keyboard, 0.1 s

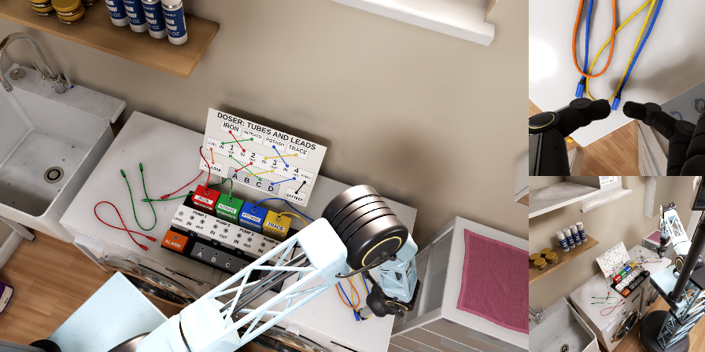R 429 1342 263, 5 100 8, 82 -8 57, 15, tips 0 -20 158, 30 124 157, 0 18 160, -30 125 157. Base. Camera 1401, 4 88 48, 100 -5 0

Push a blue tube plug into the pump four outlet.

> d1 f8 k1 e4 l1 x1
